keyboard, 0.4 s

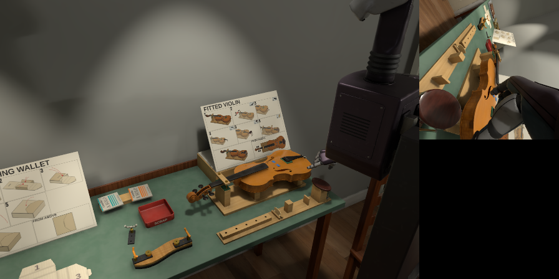R 445 761 1122, -19 83 52, -98 -13 -15, 58, tips 13 -9 104, 13 86 105, 5 37 62, -8 33 56, -18 33 50. Base. Camera 903, -1 49 87, 100 1 0

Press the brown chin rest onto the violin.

> d15 f11 s24 i9 q13 l3
